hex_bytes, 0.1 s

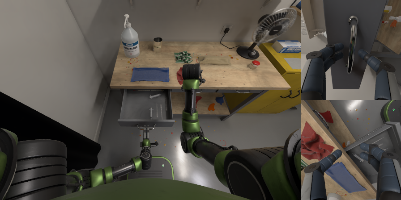R 240 597 484, 7 99 12, -50 14 -86, 40, tips 0 -29 145, 12 28 146, -12 28 146. L -29 846 275, 0 4 100, 0 100 -4, 32, tips 0 25 145, 12 -24 147, -12 -24 146. Base. Head 0 58. Camera 1645, 0 85 53, 100 0 0

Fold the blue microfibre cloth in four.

800800800800800800A988007E08008008207FF8008218008007FA7EC7C68007FFBF9800800800800800800800800800800800800800800
